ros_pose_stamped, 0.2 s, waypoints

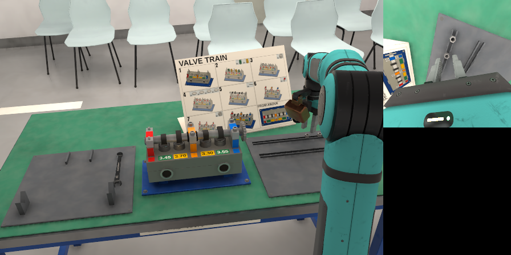R 767 -147 835, 0 0 -100, -80 -60 0, 27. Camera -269 224 1500, 85 3 -53, 0 -100 -5
pose: {position: {x: 0.7666, y: -0.1469, z: 0.8350}, orientation: {x: 0.893, y: -0.449, z: 0.000, w: 0.001}}
gripper: {position: 0.0266}

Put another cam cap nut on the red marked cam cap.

pose: {position: {x: 0.7668, y: -0.1465, z: 0.8177}, orientation: {x: 0.892, y: -0.452, z: 0.000, w: 0.001}}
